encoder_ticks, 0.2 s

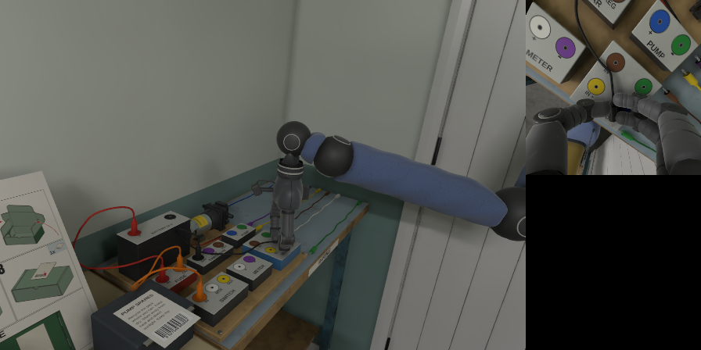R joints 18 1 -5 90 8 -107 73, 784 -215 865, 0 0 -100, 23 -97 0, 4, tips 0 -15 158, 15 9 160, -15 14 160. Torso joints 933. Base. Camera 742 553 1304, 13 -94 -33, -98 -16 8
2247,2063,1990,3070,2141,830,2882,4,0,-15,158,15,9,160,-15,14,160,933,0,0,2048

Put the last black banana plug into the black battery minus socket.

2248,2061,1994,3085,2142,822,2878,0,0,-9,155,15,4,157,-15,9,158,933,0,0,2048
